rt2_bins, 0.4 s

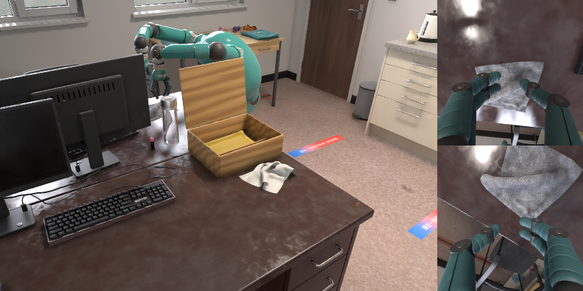R 575 28 134, 0 5 -100, 78 62 3, 32, tips 0 -25 146, 12 24 147, -12 24 147. L 573 224 127, 1 0 -100, 99 11 1, 31, tips 0 25 146, 12 -24 147, -12 -24 147. Base. Camera 1264 1796 810, -48 -71 -51, -83 56 1

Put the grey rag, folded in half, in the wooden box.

0 125 133 116 123 124 248 191 128 128 128 128 128 128 128 128 128 128 124 114 129 128 137 193 128 128 128 128 128 128 128 128 128 128 128 128
